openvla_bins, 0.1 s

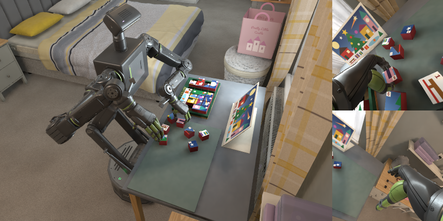R -73 82 994, 4 74 68, 93 22 -29, 96, tips 15 -12 123, 21 106 124, 4 106 125, -13 107 122, -28 104 102. L 94 60 1543, 4 73 68, -91 -25 32, 42, tips 15 -17 124, 24 -74 125, 6 -74 125, -10 -40 66, -21 -39 59. Base. Camera 1909, -4 -73 -68

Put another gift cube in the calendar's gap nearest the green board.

128 128 128 128 128 128 255 128 128 128 128 128 128 128 128 128 128 128 128 128 128 128 127 122 123 128 128 128 70 128 128 128 128 129 128 128 128 128 128 128 128 128 128 127 128 128 128
